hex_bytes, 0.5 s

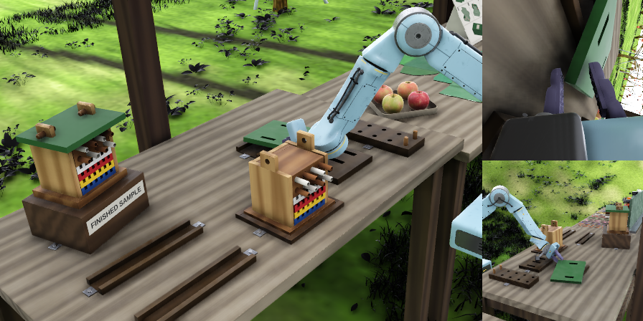R 82 747 1420, -45 54 71, -24 -84 49, 30. Base. Camera 771, -4 47 88, 100 8 0

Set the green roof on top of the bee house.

80A801822800800800FFF800800800
